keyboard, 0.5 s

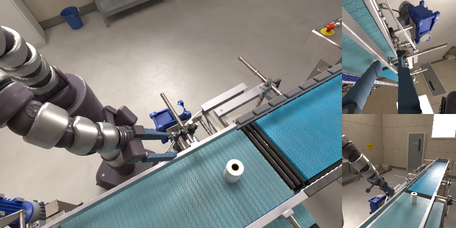R -94 623 296, 55 77 33, -36 -13 92, 59. Camera 774, -10 84 53, 99 12 0

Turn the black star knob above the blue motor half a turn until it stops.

> a4 f2 w35 i16 e7 l12
